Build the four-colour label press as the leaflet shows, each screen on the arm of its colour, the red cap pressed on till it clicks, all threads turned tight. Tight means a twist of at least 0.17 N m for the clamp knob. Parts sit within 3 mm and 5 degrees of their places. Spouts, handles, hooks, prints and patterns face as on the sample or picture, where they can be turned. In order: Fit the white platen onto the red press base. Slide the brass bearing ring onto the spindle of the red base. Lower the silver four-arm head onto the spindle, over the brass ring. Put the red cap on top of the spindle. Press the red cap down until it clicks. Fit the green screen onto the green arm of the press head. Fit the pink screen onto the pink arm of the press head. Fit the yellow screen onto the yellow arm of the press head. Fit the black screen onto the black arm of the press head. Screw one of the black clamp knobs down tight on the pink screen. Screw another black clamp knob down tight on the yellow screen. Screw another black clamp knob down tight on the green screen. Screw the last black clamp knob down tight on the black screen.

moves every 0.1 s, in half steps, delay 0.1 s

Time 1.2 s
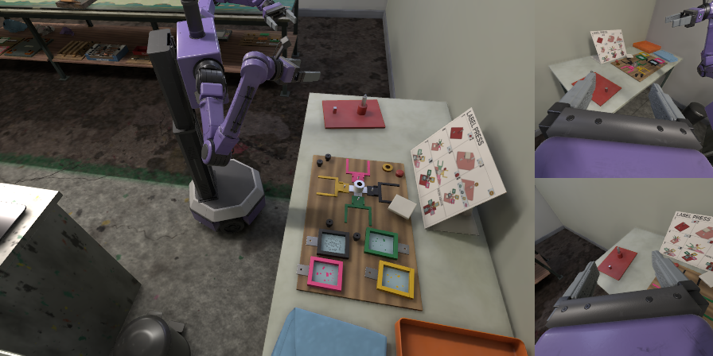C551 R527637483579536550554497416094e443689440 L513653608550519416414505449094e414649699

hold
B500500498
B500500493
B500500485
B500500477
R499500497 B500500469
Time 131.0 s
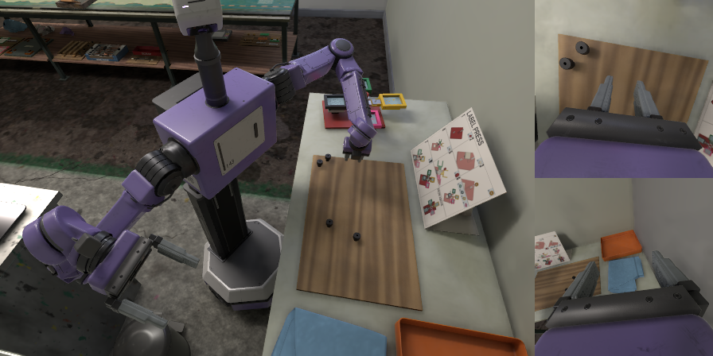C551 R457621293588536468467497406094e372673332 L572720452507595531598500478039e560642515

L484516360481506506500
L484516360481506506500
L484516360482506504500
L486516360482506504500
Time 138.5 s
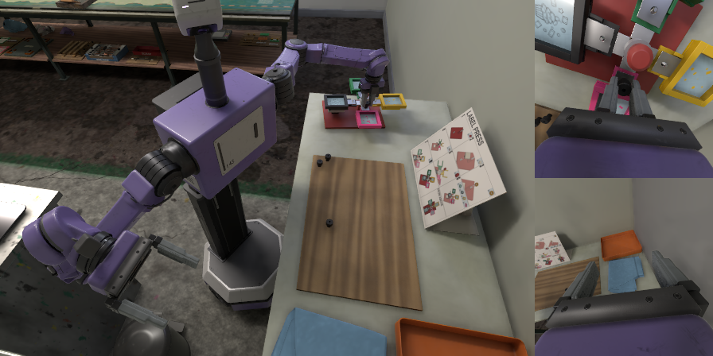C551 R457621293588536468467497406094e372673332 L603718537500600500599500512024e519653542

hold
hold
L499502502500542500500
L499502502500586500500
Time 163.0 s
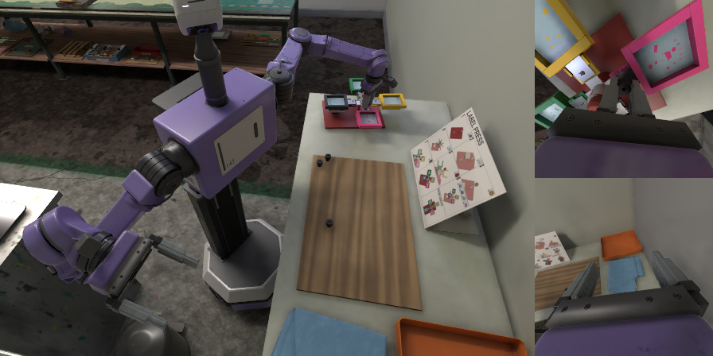C551 R457621293588536468467497406094e372673333 L603719537500600500428499431024e522643542

L498498499500612500500
L500498500500612500500
L500498500500580500500
hold
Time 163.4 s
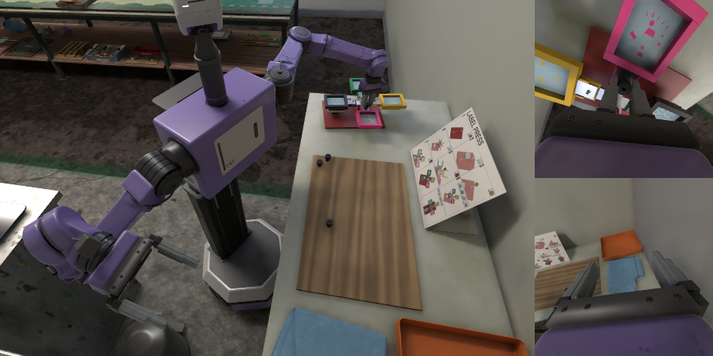C551 R457621293588536468467497406094e372673333 L603719536500600500401500486024e522641542

hold
hold
hold
L500498500500540500500
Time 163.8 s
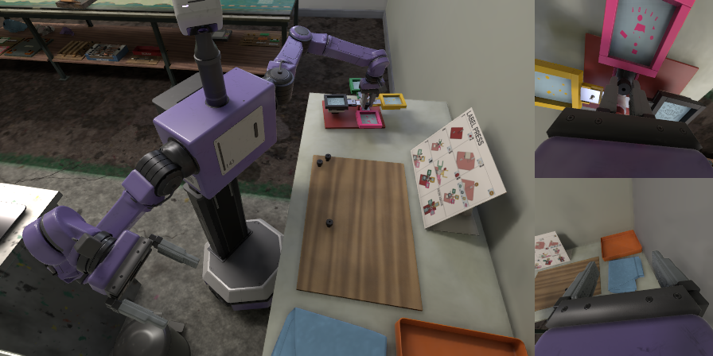C551 R457621293588536468467497406094e372673333 L603719537500600500400500496024e522641542

L500498500500582500500e501486498
L500498500500612500500
L500498500502612501500
L500498500502580501500
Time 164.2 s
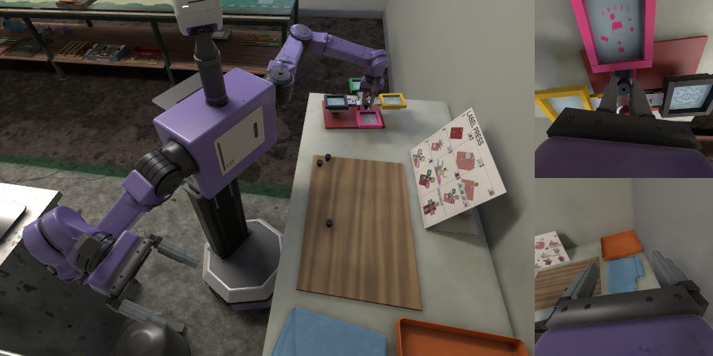C551 R457621293588536468467497406094e372673332 L603719537500600500409500542024e523640542

hold
L500498500500514500500
hold
hold
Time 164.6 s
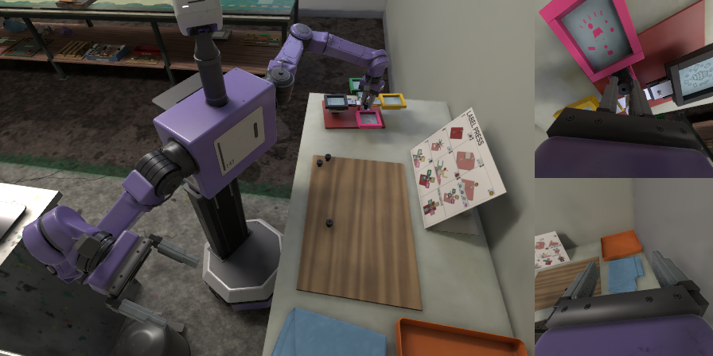C551 R457621293588536468467497406094e372673332 L603719537500600500423500564024e523639542

hold
L500498500500532500500
L500498500500560500500
L500498500500558500500
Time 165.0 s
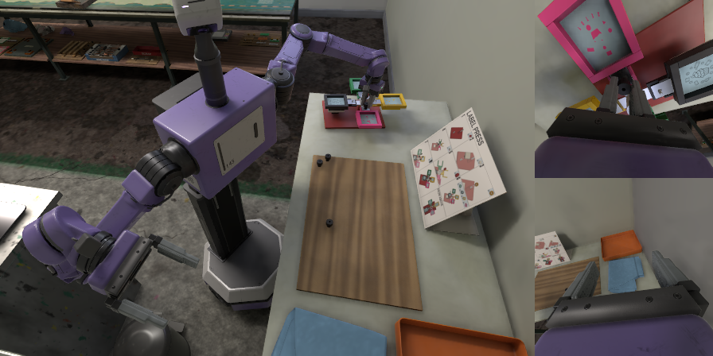C551 R457621293588536468467497406094e372673332 L603719537500600500429500571024e523639542

L503498499500534500500
hold
L504498500
hold
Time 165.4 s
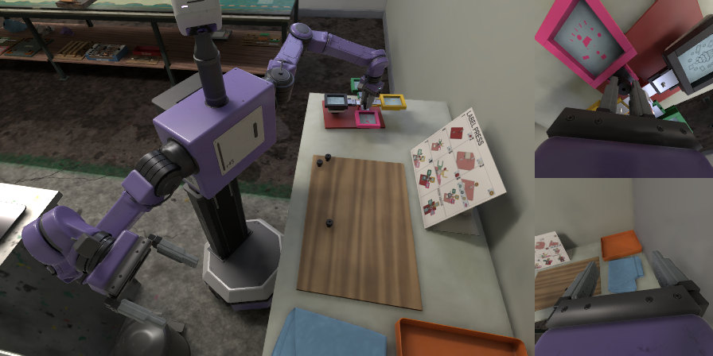C551 R457621293588536468467497406094e372673332 L602719537499600500444500583024e523639542

L504498500501502498512
hold
hold
hold
hold
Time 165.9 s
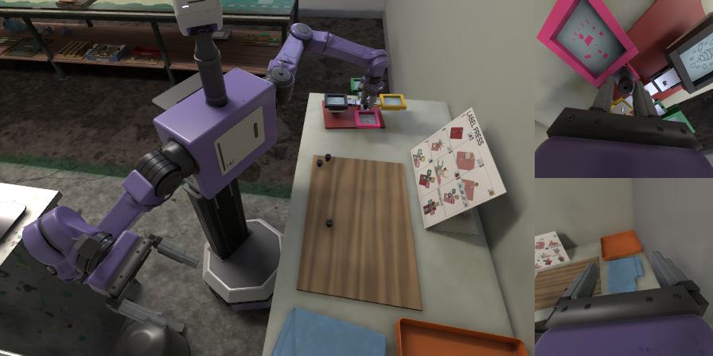C551 R457621293588536468467497406094e372673332 L603718536500600500445500584036e523638542

hold
hold
hold
L499502502
hold
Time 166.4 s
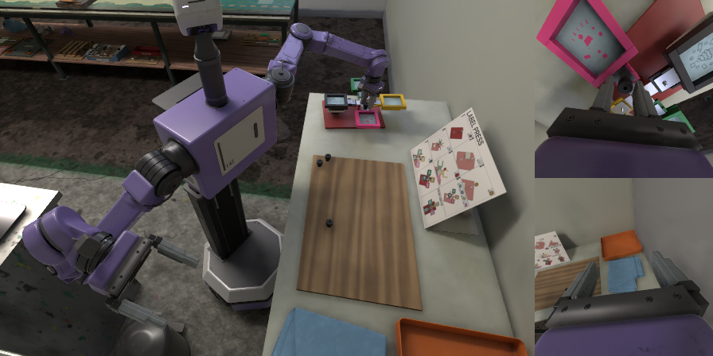C551 R457621293588536468467497406094e372673332 L603718537500600500445500584036e523638542

hold
hold
L500476500
L500452500
L500428500
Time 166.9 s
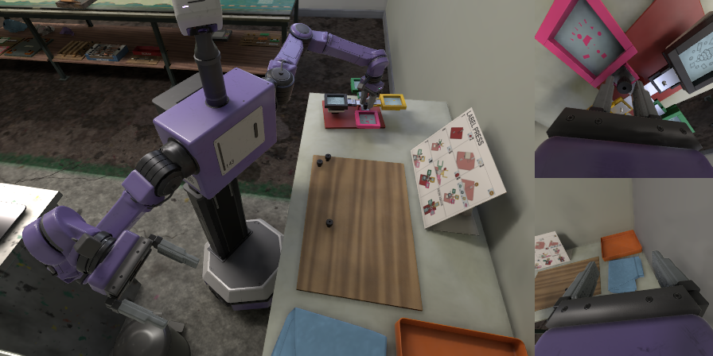C551 R457621293588536468467497406094e372673332 L603718537500600500445500584036e523638542

L500418500e489474500
L500418500e492472499
L500428500
L501454498
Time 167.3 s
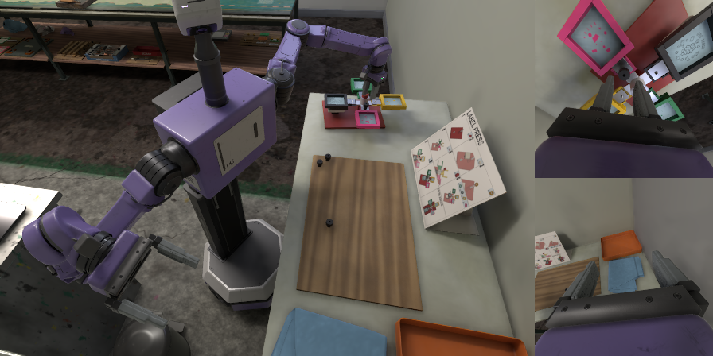C551 R457621293588536468467497406094e372673333 L603704537500600500445500584036e520634542

hold
L500496500
hold
hold
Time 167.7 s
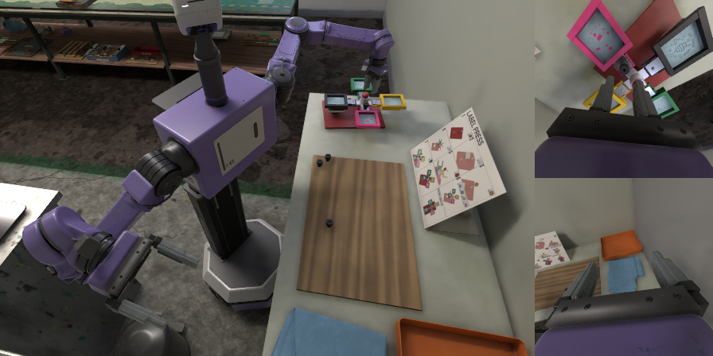C551 R457621293588536468467497406094e372673333 L603699537500600500445500584036e520633542

B500500499
B500500492
B500500477
R498500499 L501500498 B500500460
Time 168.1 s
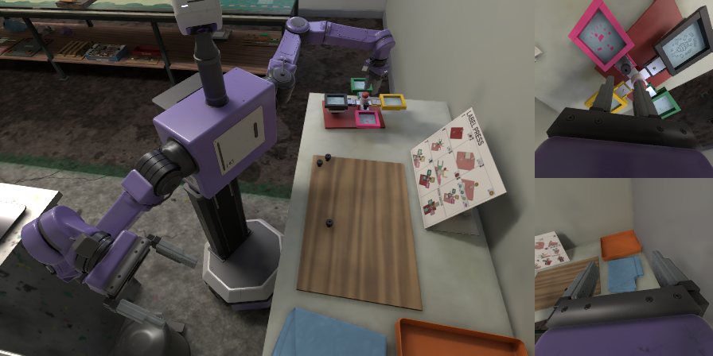C551 R455621293587536467466497406094e372673333 L604699535500600500446500584036e520633542

R496500499 L500498496 B500500445
L500498494 B500500435
R496500499 L500498496500502500500 B500500429
L501500498 B500500427
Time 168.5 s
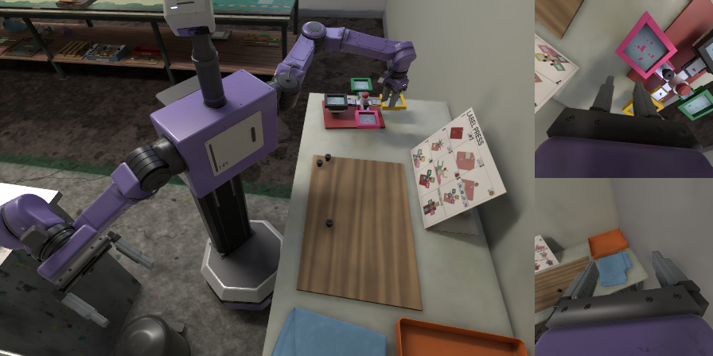C551 R432621294581536453451497413094e358673345 L618699508500600500461500592036e535633530

B500500429
B500500435
B500500445
B500500458
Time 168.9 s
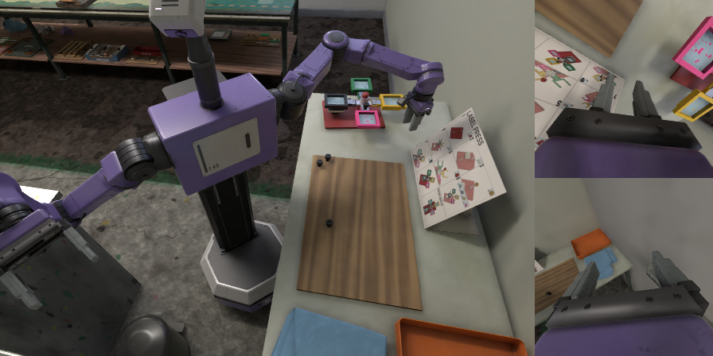C551 R403621299570536438435497424094e341673365 L628699472500600500480500598036e552633510

R502500501 L499500502 B500500474
L500500504 B498500491
R504500500 L500500506500498500500 B491500503
B479500509
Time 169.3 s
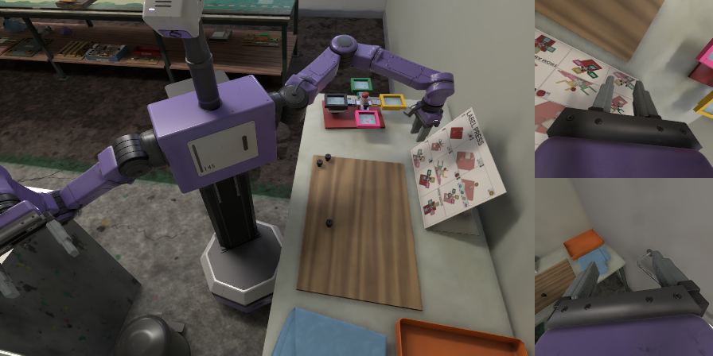C551 R394621303566536434430497428094e335673375 L630699461500600500487500599036e557633501

B466500513
B454499517
B445499521
R497496507 B438499523
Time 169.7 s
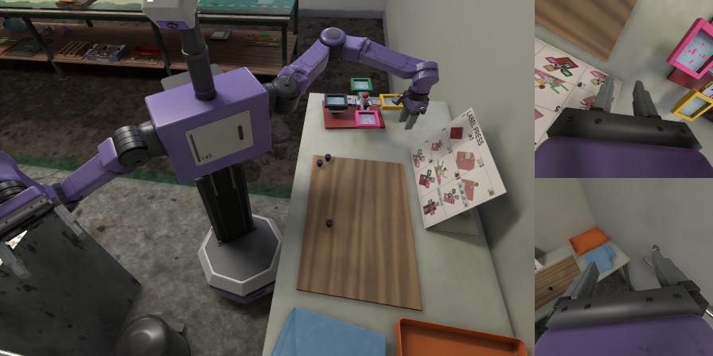C551 R394621314569536437433497426094e332673382 L622699483500600501482499598036e550633516

L499500502 B434499523
R500500500 B433498524
B436498523
B442499520
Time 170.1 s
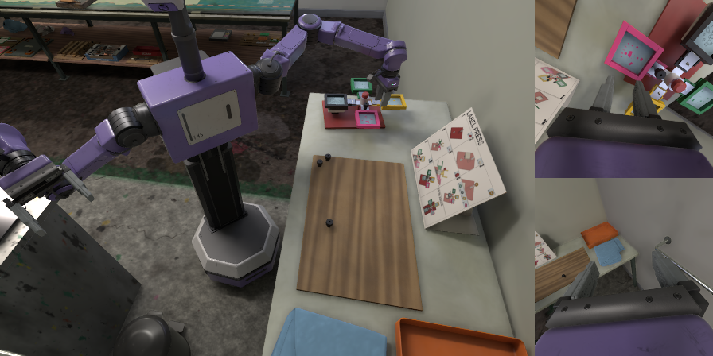C551 R391620336573536442439497421094e324673398 L607699520500600500475500597036e532633547

B450499516
L503500493 B461499513
B473500510
B486500504
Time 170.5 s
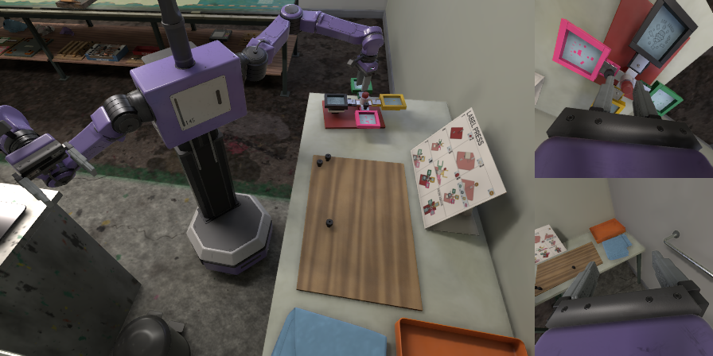C551 R387620352576536445442497418094e317673411 L594698545500600500470500596036e517633571

hold
hold
hold
hold
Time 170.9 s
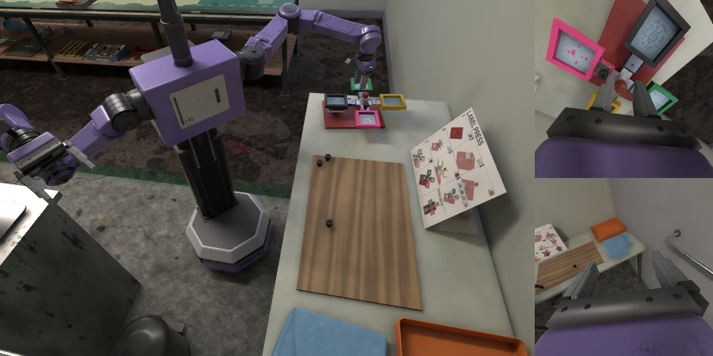C551 R387621352576536446443497418094e316673414 L594699546500600500470500595036e515633574

hold
hold
hold
hold
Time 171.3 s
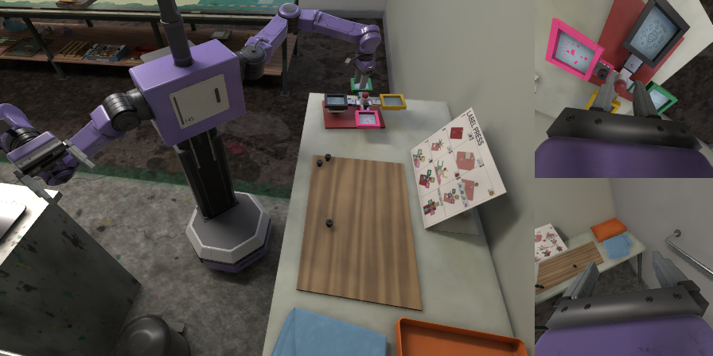C551 R387620353576536446443497418094e316673413 L593699547500600500470500595036e515633574

L487498478500492500504
L470498455500482500500
L451506424500470500500
L440518407500462500500
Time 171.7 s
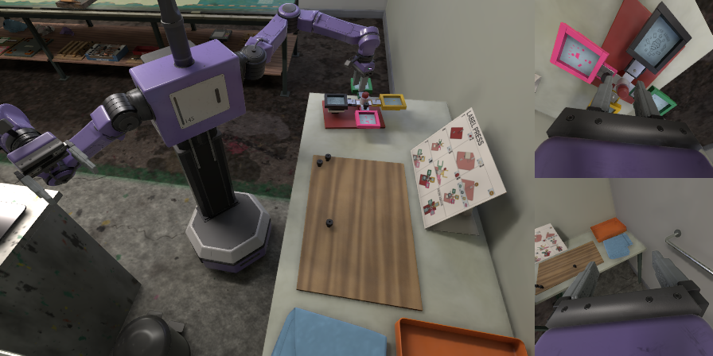C551 R387621352576536446443497418094e316673413 L590699542500600500464500593040e514633575

L433530394500458500500
L430536389500456500500
L428540388499456502500
L428542388499456502500e523516489
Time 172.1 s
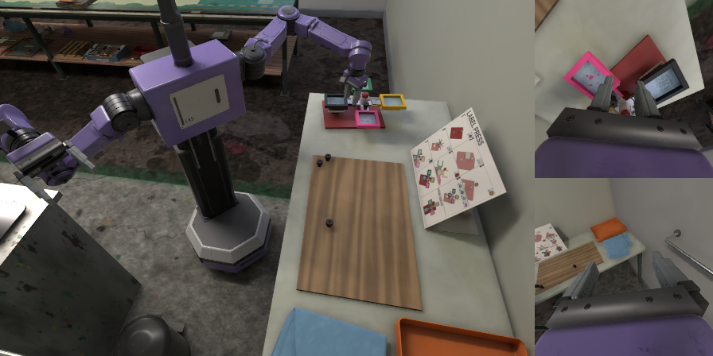C551 R387621352576536446443497418094e316673413 L579704524500600501442500581040e514635576

L428544388498456499500
L428544388498456499500
L430546391498456499500
L430546391499456502500
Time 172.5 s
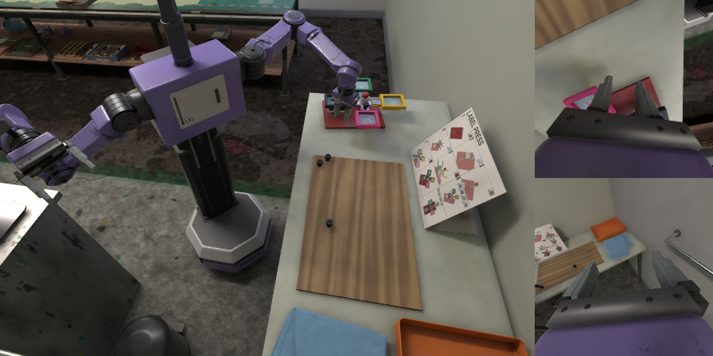C551 R387621352576536446443497418094e316673413 L566711504500600500423500563040e519639573

L432548391499456502500
L432548391500456500500
L434546397498458499500
L439542405498462499500
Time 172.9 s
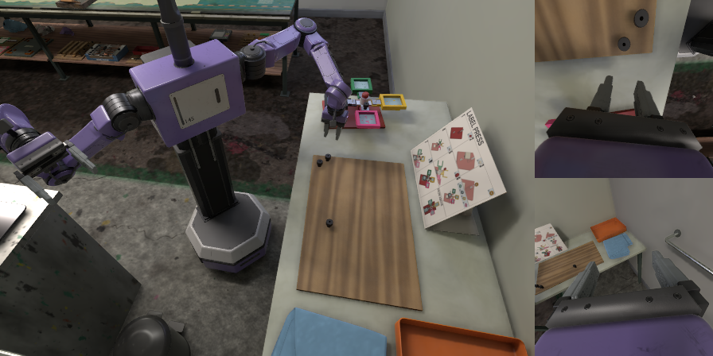C551 R387621352576536446443497418094e316673413 L554720485500600501409500541040e530643564

L448538417498466499500
L454534429498472499500
L463532444498476499500
L471526457499482502500
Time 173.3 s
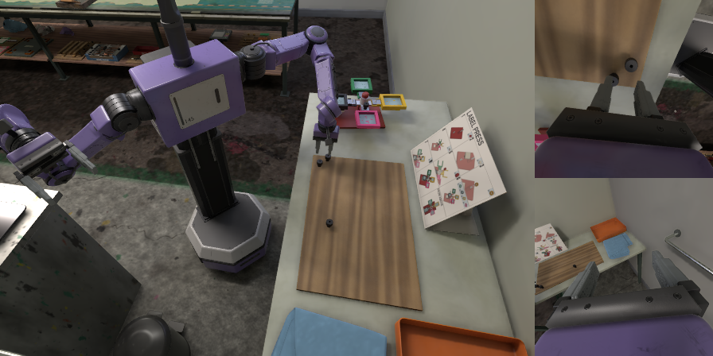C551 R387621352576536446443497418094e316673413 L545727470500600500402500522040e539646551

L484518473
hold
L499502497498498499500
hold
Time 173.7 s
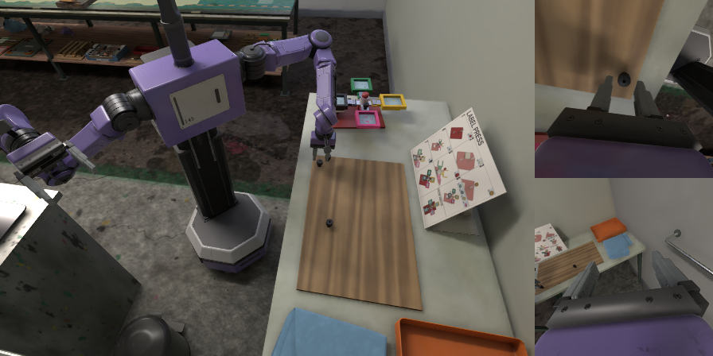C551 R387621352576536446443497418094e316673413 L543730466499600500401499516040e543648545

hold
hold
hold
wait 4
L500524500502500501500
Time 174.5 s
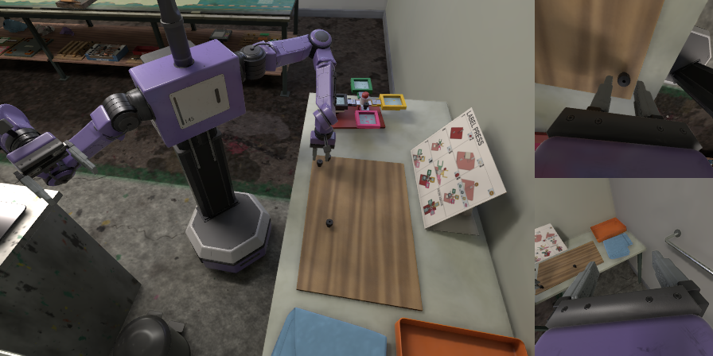C551 R387621352576536446443497418094e316673413 L542730466500600500401500515040e543647545

L500546500
L500550500
L502532501
L500514500
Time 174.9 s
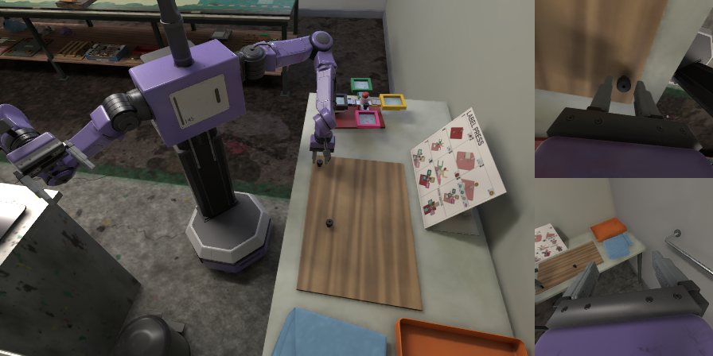C551 R387621352576536446443497418094e316673413 L542736466499600501401499515040e544648543

hold
hold
L500500500500500500461
hold
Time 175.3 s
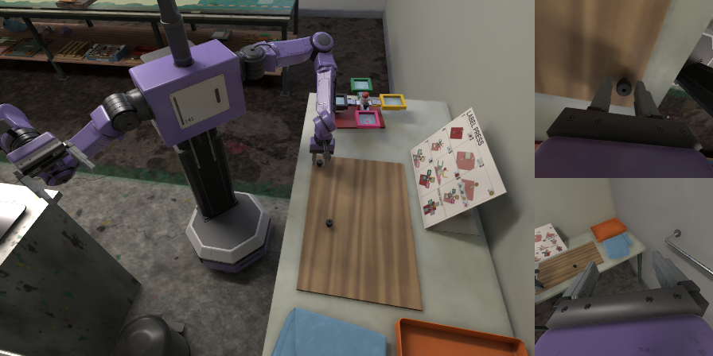C551 R387621352576536446443497418094e316673413 L542737466500600500401500515040e544649543

hold
hold
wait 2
L502474501
L506444502500498500500
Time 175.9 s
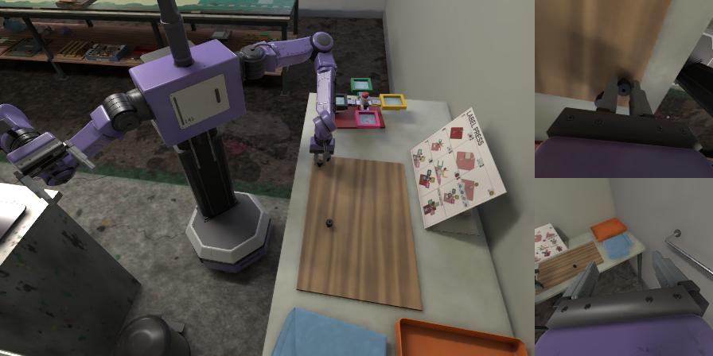C551 R387621352576536446443497418094e316673413 L542737466500600501401499515024e544649543

L513412511500490500500
L521398525500482500500
L535396539500472500500
L545404551502462501500
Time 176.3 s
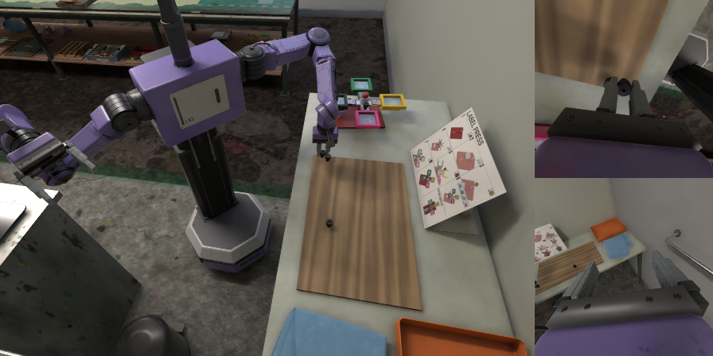C551 R387621352576536446443497418094e316673413 L545722468500600500400500509024e541647548

L552418560502456501500e465488555
L556432561502454501500e465488549
Re499498502 L556446561502454501500e465488542
L556456561502454501500
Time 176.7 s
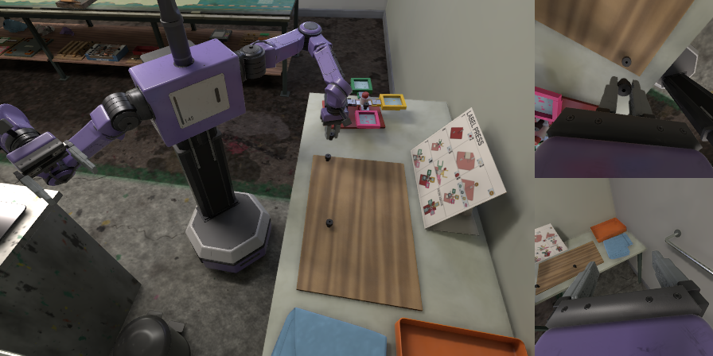C551 R387621352576536446443497418094e316673414 L554708478499600500401499483024e535645558

L555462563501454498500
L555466563501454498500
L556472561501454498500
L556476561502454501500
